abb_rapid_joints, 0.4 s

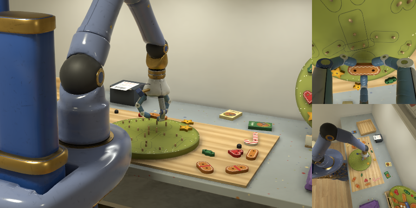R joints -7 39 -9 107 10 34 -55, 515 2 64, 1 0 -100, 68 73 1, 40, tips 0 -27 132, 24 14 132, -25 15 133. Torso joints 540. Base. Camera -1008 -715 650, 86 41 -30, 43 -90 2
MoveAbsJ [-7.2,38.9,-8.8,106.9,9.6,34.3,-54.7], vmax, fine, tool0;
g_MoveTo 40.4;
Set_thumb [0.0,-27.4,132.0];
Set_index [24.4,13.7,131.8];
Set_middle [-25.4,14.6,132.6];
Set_torso [540.2];
Set_base [0.0,0.0,0.0];

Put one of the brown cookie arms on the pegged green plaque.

MoveAbsJ [-15.6,35.5,-8.3,116.5,10.7,28.3,-46.1], vmax, fine, tool0;
g_MoveTo 37.5;
Set_thumb [0.0,-27.0,132.1];
Set_index [23.7,13.7,132.6];
Set_middle [-23.4,13.0,132.6];
Set_base [0.1,0.1,0.0];
